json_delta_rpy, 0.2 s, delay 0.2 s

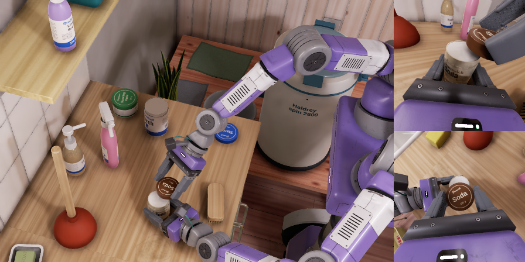R 580 214 115, 39 51 -77, 79 -61 0, 65. L 603 237 37, 82 -52 -24, -53 -85 0, 62. Camera 384 1017 1358, 10 -63 -77, -97 -22 5

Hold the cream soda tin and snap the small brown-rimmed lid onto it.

{"right": {"position": {"x": 4.5, "y": 6.5, "z": -4.8}, "grip": 0.56}, "left": {"position": {"x": 0.0, "y": 0.1, "z": 0.0}, "grip": 0.53}}
